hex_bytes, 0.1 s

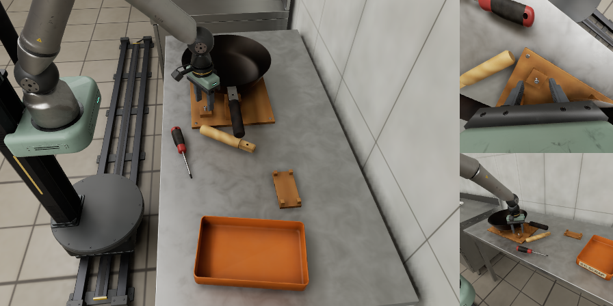R -80 736 854, 0 100 0, -66 0 75, 52. Base. Camera 801, 0 76 65, 100 0 0

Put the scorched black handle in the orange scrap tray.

7F57BA76D8AA7FCA37867800800800
